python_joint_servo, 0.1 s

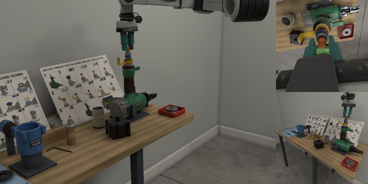R joints 31 90 -85 94 90 -95 50, 906 90 337, 0 0 -100, 23 -97 0, 32. Torso joints 488. Camera -342 912 555, 79 -55 -28, -58 -81 -3
arm.servo_j([0.540, 1.572, -1.485, 1.647, 1.578, -1.651, 0.877])
arm.gripper.move(0.032)
torso.move(0.488)

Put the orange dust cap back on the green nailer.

arm.servo_j([0.532, 1.581, -1.478, 1.637, 1.591, -1.665, 0.875])
arm.gripper.move(0.072)
